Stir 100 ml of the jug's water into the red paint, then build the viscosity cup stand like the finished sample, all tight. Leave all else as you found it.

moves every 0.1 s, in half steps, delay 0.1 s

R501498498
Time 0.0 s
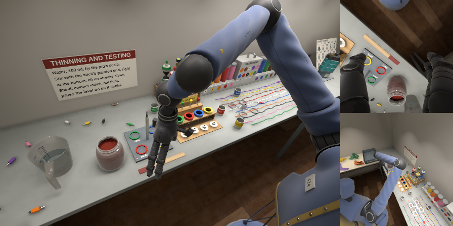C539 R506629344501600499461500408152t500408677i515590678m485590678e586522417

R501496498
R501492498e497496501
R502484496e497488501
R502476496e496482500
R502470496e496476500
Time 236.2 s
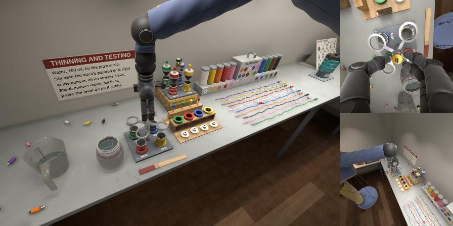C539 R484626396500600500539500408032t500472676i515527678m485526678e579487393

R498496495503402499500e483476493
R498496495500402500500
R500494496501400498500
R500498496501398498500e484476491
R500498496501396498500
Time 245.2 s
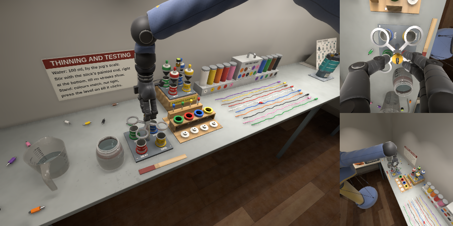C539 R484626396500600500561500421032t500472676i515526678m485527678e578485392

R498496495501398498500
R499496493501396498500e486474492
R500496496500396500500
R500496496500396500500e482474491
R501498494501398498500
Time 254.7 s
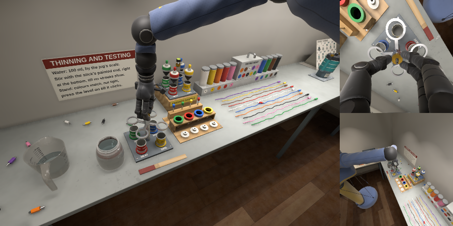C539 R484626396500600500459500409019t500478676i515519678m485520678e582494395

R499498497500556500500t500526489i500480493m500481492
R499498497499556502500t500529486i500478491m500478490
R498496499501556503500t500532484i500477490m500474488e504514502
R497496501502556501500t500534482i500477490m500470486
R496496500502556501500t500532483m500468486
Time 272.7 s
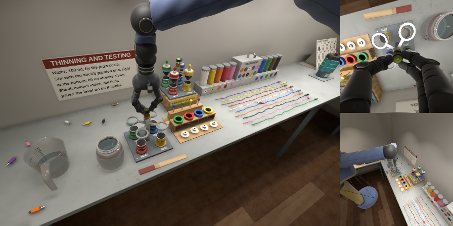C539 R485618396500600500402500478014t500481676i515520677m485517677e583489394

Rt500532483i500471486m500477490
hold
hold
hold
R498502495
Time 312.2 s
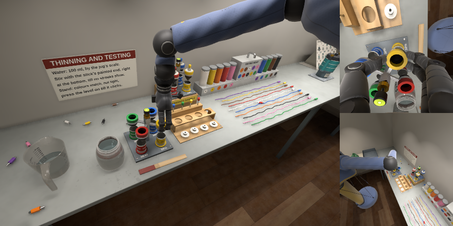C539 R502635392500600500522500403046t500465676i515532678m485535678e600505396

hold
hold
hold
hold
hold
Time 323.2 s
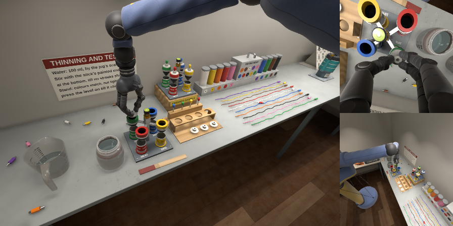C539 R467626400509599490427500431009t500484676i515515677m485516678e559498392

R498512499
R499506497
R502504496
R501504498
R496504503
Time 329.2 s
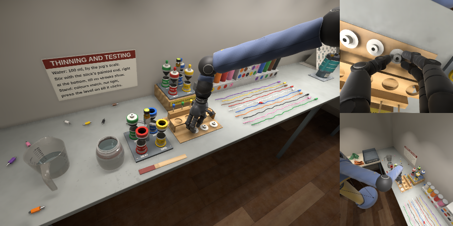C539 R549664416501600500427500432025t500476676i515524678m485523678e636520388

R499504497
R499502497
hold
hold
hold
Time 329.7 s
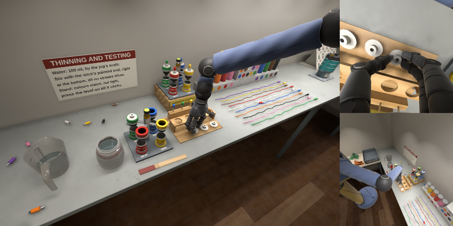C539 R549664416500600500427500432025t500476677i515523678m485523678e636521388

hold
R501500498500500500500
hold
Rm500501501
hold
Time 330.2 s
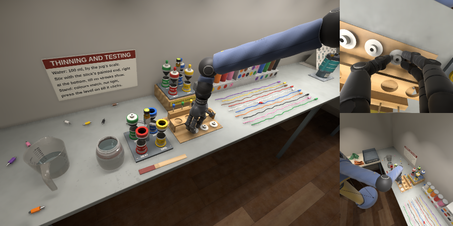C539 R549664416500600500427500432025t500476677i515523678m485523678e636521388

Rm500500501
Rt500505500i500496500m500495500
hold
Rt500505500i500496500m500495500
Rt500502500i500496500m500496500
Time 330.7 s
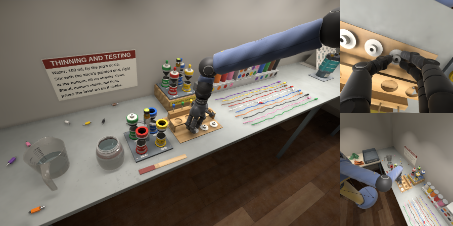C539 R549664416500600500427500432016t500480677i515519677m485518678e636521388

Rt500499500m500496501
Rt500499500i500496501m500501501
hold
Ri500496500
Rt500502500i500499500m500499500
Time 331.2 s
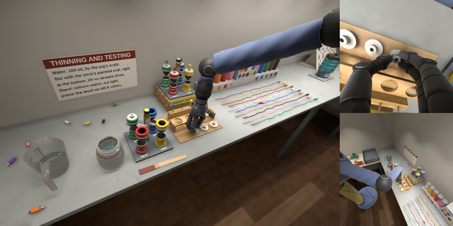C539 R549664416500600500427500432015t500479677i515515678m485516678e636521388

Rt500505498i500498499m500497499
Rt500508497i500496498m500494498
Rt500508497i500495498m500494498
R498486492
R495466484
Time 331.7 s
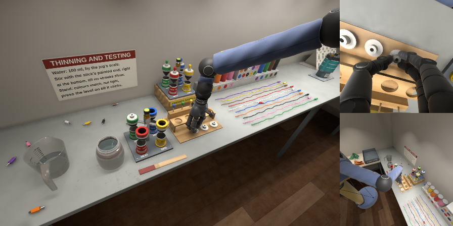C539 R549664416500600500427500432010t500481676i515513677m485514677e637521388

R479446459
R463434425
R448432406e486476506
R440430404e469474511
R435430410e458476514
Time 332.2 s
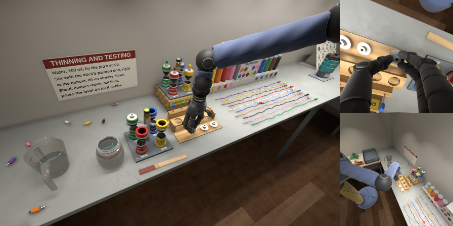C539 R539648398500600501427500432010t500481676i515513677m485514677e635515389

R431428417e449476515
R424424427e440468518
R416422437e429466518
R408426448e415466518
R397436458e402468518
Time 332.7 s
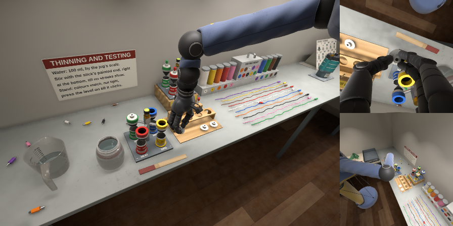C539 R518629381500600501427500432010t500481676i515513677m485514677e617507393

R385448472e389474515
R377466484e382480512
R377482493e377468504
R385490499e381462497
R415502502501502503500e414480495
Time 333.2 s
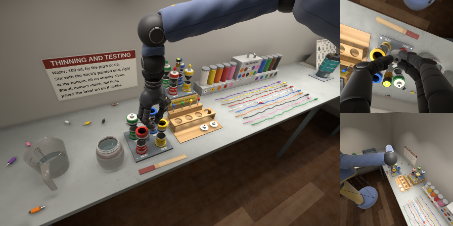C539 R487621378501600500427501432010t500481676i515513677m485514677e584497395

R457514500
R489516499501500503500
R498510499
R498504499
R497500496
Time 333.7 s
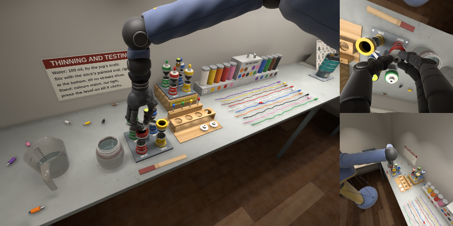C539 R481625378500600500427500432010t500481676i515513677m485514677e578498395

hold
hold
hold
hold
hold
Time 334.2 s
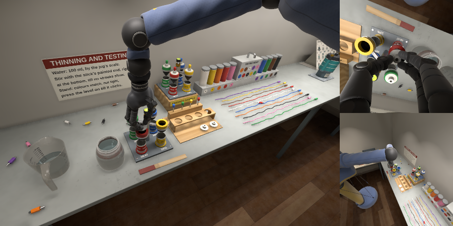C539 R481625378500600500427500432010t500481676i515513677m485514677e578498395

R501498498
hold
hold
R500498496498500499500
R500498496490500490500
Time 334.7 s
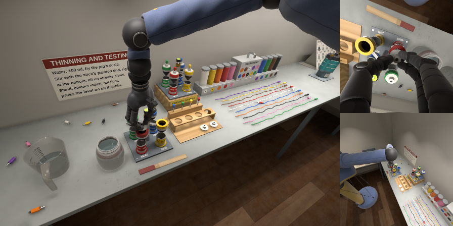C539 R481625378500600500427500432010t500481676i515513677m485514677e579498395

R501498494483500482500
R497504496482500483500
R496512498488500489500
R498512499495500493500
R501508498
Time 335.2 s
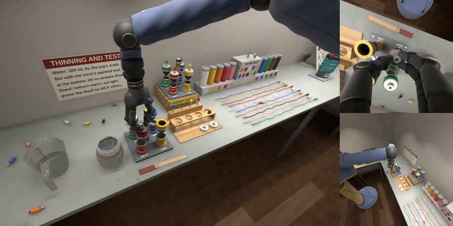C539 R481628378512599487427500432010t500481676i515513677m485514677e570500394

R499506497
R499504497
R496504500
R495504502
R498504499507500508500
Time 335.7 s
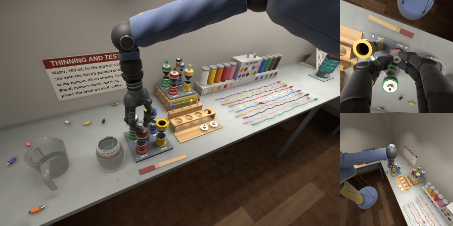C539 R480629379512598488427500432009t500481676i515513677m485514677e568501394

R503504495513500514500
R509504491518500517500e543502505
R510504490517500516500e543504505
R507502490510500510500e526506503
R501502494e512506502
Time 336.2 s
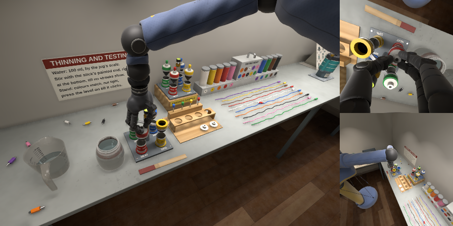C539 R481630378500600500427500432010t500481676i515513677m485514677e577501395

hold
hold
hold
R502500496
R502498496t500503499i500499499m500498499
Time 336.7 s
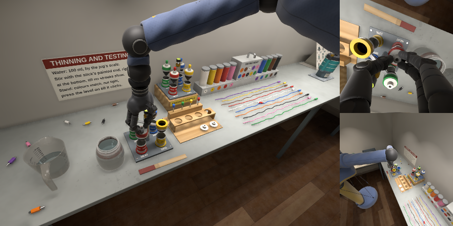C539 R481630378500600500427500432010t500481676i515513677m485514677e577501395

Rt500499500i500501500m500501500
R501494498t500498500i500502500m500502500
R504476500t500497500i500503500m500503500
R514456503t500496500i500504500m500504500
R544440519i500504500m500504500
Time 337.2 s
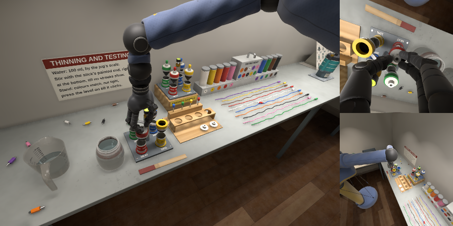C539 R482626378500600500427500432016t500478676i515516677m485517677e580499395

R577438539i500505500m500505500e592474497
R599458553i500505501m500504501e609484495
R604488556m500503501e606504493
R604518556m500502501e600520492
R599536556
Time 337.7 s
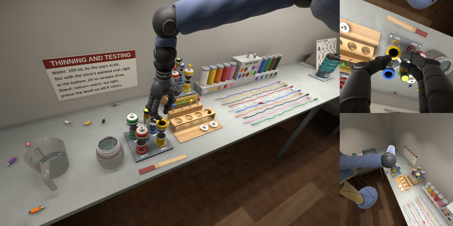C539 R506619392499600500427499432023t500476676i515522678m485522678e608497394

R597546552t500499500m500501500
R597550552
R600548551e582532483
R601548552e581526480
R599544553e578528478
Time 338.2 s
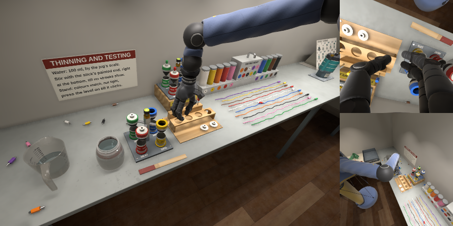C539 R533633406499600499427499432025t500475676i515522678m485523678e631505390

R600546554e571530477
R600546554e562528477
R599546553
R590546548
R578546540
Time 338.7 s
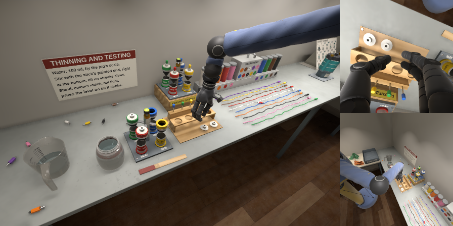C539 R559646421499600499427499432025t500475676i515522678m485523678e648512383

R547540523
R517530507
R499518497e494520503
R497506496
hold
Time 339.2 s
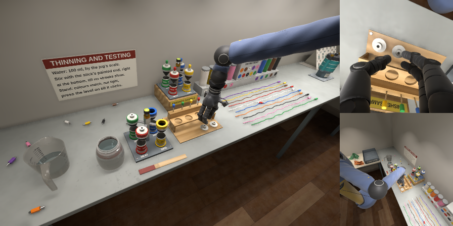C539 R565654424500600500427500432025t500475676i515522678m485523678e651517382

R499498497
hold
hold
hold
hold
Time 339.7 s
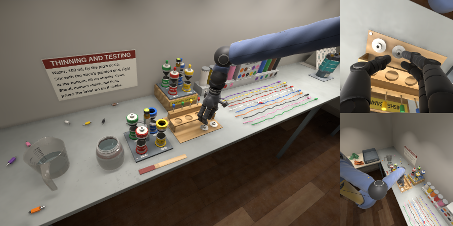C539 R565654424500600500427500432025t500475676i515522678m485523678e651517382

hold
R500494496
hold
R499496497
hold
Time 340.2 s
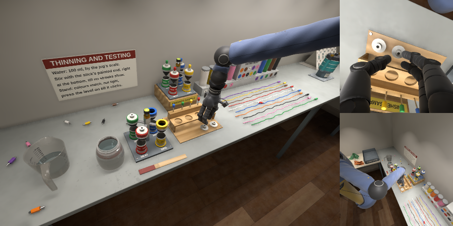C539 R565654424500600500427500432025t500475676i515522678m485523678e651517382

hold
R498508495
R498522492
R499536490e486524509
R498540492e487532507
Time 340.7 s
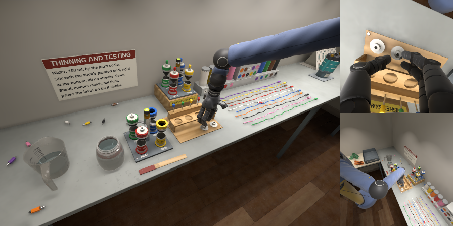C539 R564659423500600500427500432025t500475676i515522678m485523678e649519383

R499532493500500500500
R500516496
R499506497
R500504496
hold
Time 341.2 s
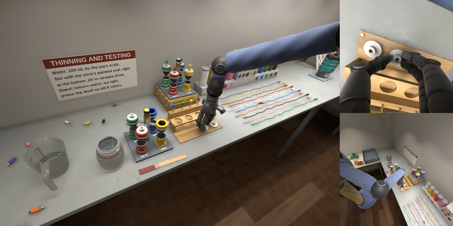C539 R564664423500600500427500432024t500475676i515522678m485522678e648522384

hold
Ri500501500
R501500498i500502501
Rt500503501i500497501m500497501
Rt500504500m500496500
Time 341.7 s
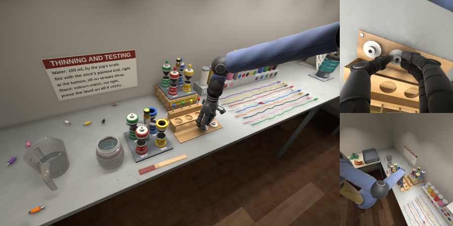C539 R564664423500600500427499432024t500476676i515522678m485522678e648522383

Rt500504500i500496500m500495500
Rt500505500i500495500m500495500
Rt500505500i500495500m500495500
Rt500499500m500496500
Ri500495500m500501500
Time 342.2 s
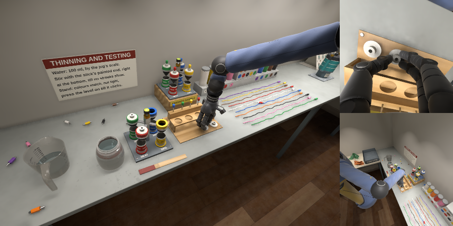C539 R564664423500600500427499432013t500480677i515516678m485515678e648522383

Rt500504499i500499500m500501500
Rt500508498i500497499m500498499
Rt500511497i500496498m500495498
R500498496i500495498
R497478496m500495499
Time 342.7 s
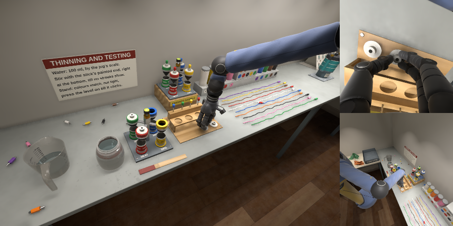C539 R564664423500600500427500432010t500482677i515514677m485515677e648522384

R491454495
R470426493
R442410489
R419412486
R404422484e433472527
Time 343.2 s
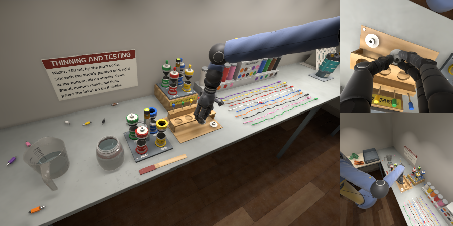C539 R554647421499600500427500432009t500483677i515514677m485514678e645518385

R395440484e417472532
R388452485
R389456483
R390452481
R391444482e412478521
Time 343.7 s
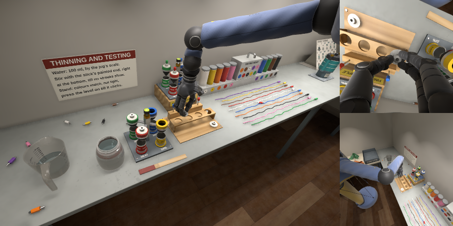C539 R525634418500600500427500432009t500483677i515514677m485514678e622511392

R394444482e409474517
R391448482e398456513
R390454481e391452509
R391466482e397468506
R407484484
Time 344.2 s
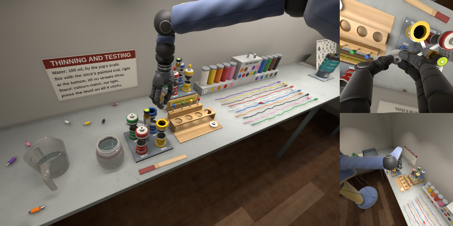C539 R496622414500600500427500432009t500483677i515514677m485514678e596501396

R441502491
R478514495
R499516497
R502508496
R500502496502500501500
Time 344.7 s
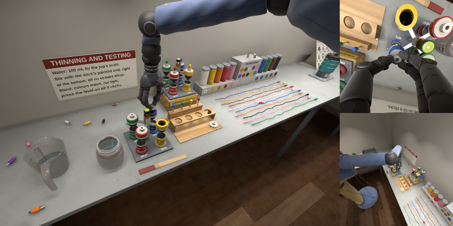C539 R488625414500600499427500432009t500483677i515514677m485514678e588503396

hold
hold
R499496497
R499496497498500499500
R502498496490500490500e458488498
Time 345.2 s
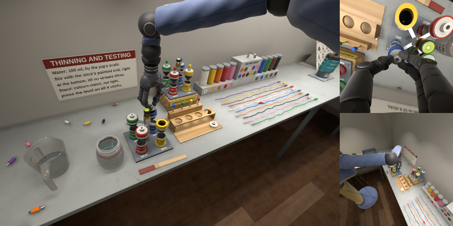C539 R488625413500600500427500432009t500483677i515514677m485514678e587503396

R502498496482500483500e426474494
R496502500483500484500
R496510500489500487500
R499514497
R501508498497500496500
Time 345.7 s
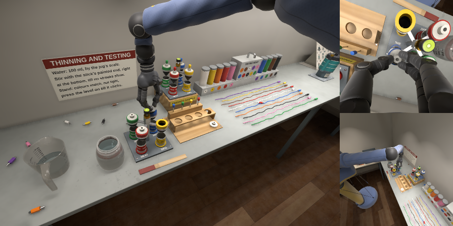C539 R488628413512599488427500432009t500483677i515514677m485514678e574500395

R501504498m500495498
R498504499
R496502500502500501500
R494502503
R497504501508500507500
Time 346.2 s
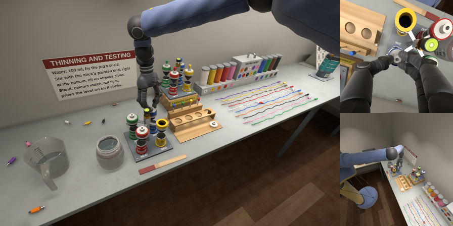C539 R487629414512598487427500432009t500482677i515514677m485514677e572501395

R503504495516500513500
R508502489518500517500
R509502487517500516500e562504504
R505502491510500510500e538504502
Re511506501
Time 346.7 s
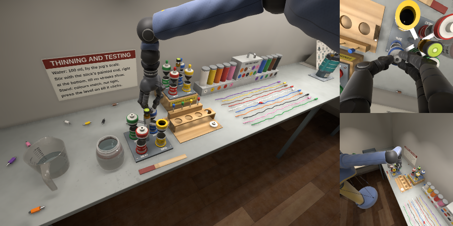C539 R488630413501600500427501432009t500483677i515514677m485514677e585501396

R497500496
hold
R500500496499500502500t500506498i500497499m500496499
R502498496t500502500i500499500m500499500
Rt500499500i500501500m500501500
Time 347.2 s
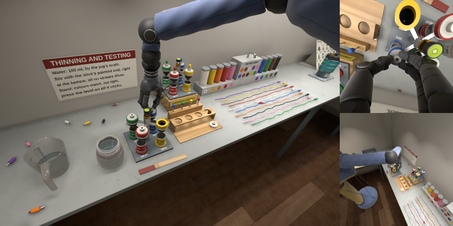C539 R488630413500600500427500432010t500482677i515514677m485515678e586501396

Rt500498500i500502500m500502500
R499494497t500496500i500504500m500504500
R505474498t500496500i500505500m500505500
R521456500t500495499i500507500m500507500
R563460509t500497500i500505501e561484497
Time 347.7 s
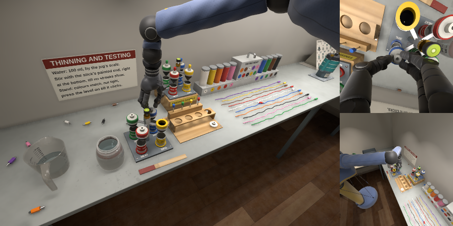C539 R490626414500600500427500432020t500477677i515519677m485520677e589499396

R604480518e591496495
R624506524e609512493
R625528524e603522490
R622538523e598528487
R620538522m500500501e595530483
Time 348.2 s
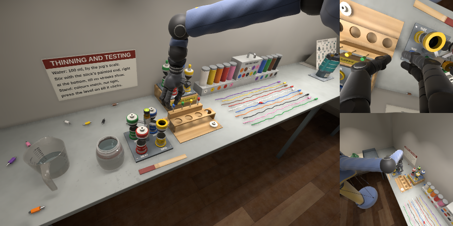C539 R520629420499600500427500432025t500475677i515523678m485523678e617501393

R620538522e593526480
R623538521
R623536521
R624536524
R622536523
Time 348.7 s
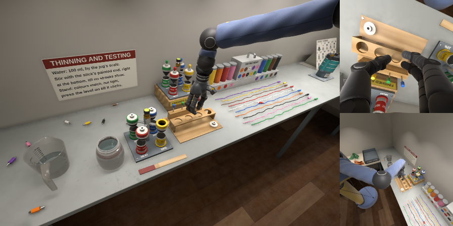C539 R553639426499600500427499432025t500475677i515523678m485523678e643509385

R620536522
R614538521
R602540517
R563536509e526532485
R521530502501500498500e504528500
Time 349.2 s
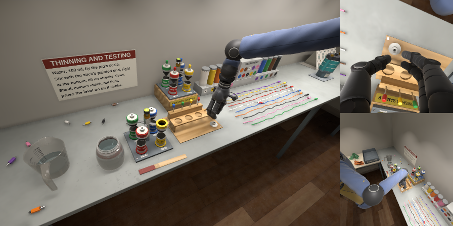C539 R580650431499600500427499432025t500475677i515523678m485523678e660517377

R499520497
R496510498
hold
hold
hold
